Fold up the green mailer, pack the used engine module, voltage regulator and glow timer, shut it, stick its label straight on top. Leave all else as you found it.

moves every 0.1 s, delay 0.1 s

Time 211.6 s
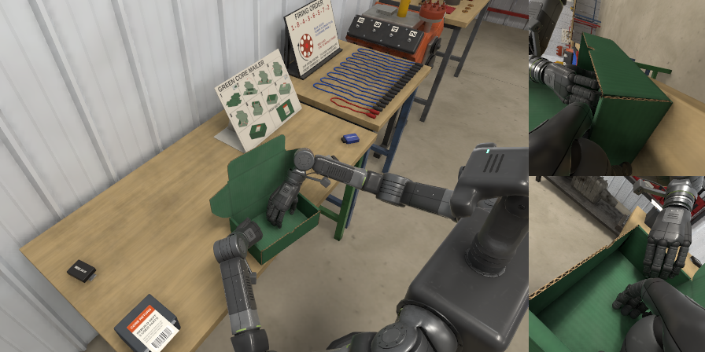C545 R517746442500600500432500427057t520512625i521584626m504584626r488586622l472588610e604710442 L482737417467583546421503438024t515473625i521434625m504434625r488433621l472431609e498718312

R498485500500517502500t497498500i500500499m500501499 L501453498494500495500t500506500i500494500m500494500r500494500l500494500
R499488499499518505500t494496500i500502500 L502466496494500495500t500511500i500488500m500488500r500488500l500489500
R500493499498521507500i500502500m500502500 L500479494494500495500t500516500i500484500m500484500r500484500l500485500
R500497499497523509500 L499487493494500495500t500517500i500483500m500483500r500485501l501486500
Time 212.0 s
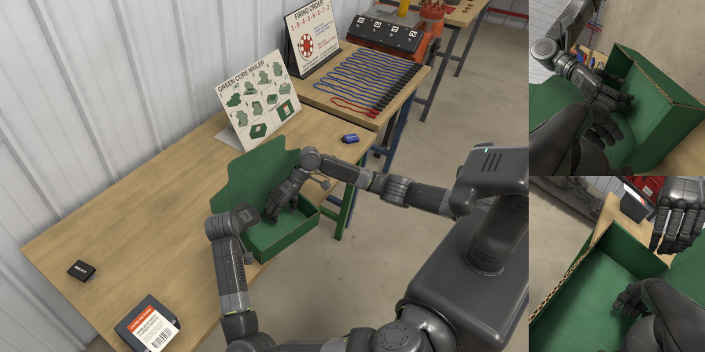C545 R516741442493600499413493451061t516509625i521585625m503585625r488586622l473588610e610714442 L483721415474589537422503438051t515486625i521420626m504420626r488419621l472417609e493710317

R500500499497524511500 L499491493494500496500t500518500i500483500m500483500r500483500l501487498
R500501499498524511500 L499491493494500496500t500518500i500483500m500483500r500485500l500488496
R500501498498524511500 L499491492494500495500t500517498i500487500m500483500r500485500l500488495
R499500498497524511500 L498491492495500495500t500512497i500492499m500488499r500487500l499489495
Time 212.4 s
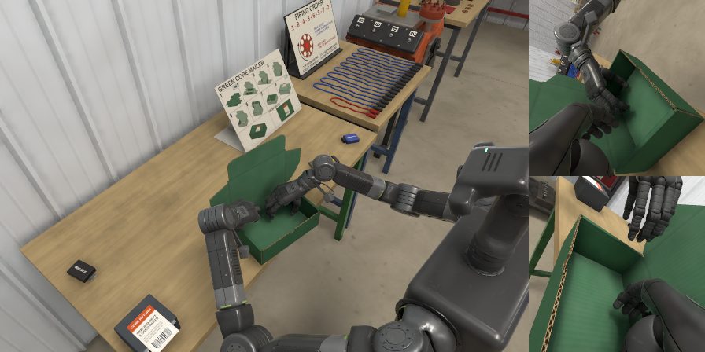C545 R515741442477597500404477483062t516509625i521585625m504586625r488586622l473588610e620723439 L482718412480593530422503438095t515508624i521399626m504398626r488399622l473400605e491706319

R499501498497524511500 L498492492494500496500t500506498i500494498r500492500
R498501499497524511500 L498491493494500496500
R493500505498517509500 L500493494495500496500m500499500l500499499
R486500514499508506500 L500496496497500497500
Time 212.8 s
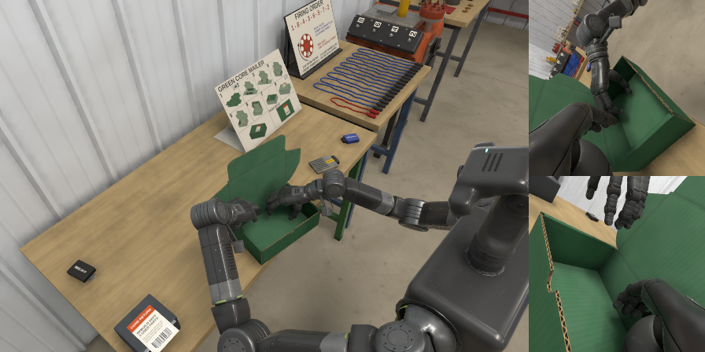C545 R513741442465594504407465510062t516509625i521585625m504586625r488586622l473588610e624732431 L482715409485596524422503437096t515512623i521399626m504394625r488394622l472396603e490702321

R480500522500498503500 L500498498
R476500526500492501500l499502499
R475499528500490500500l500500499
R476499527500490500500
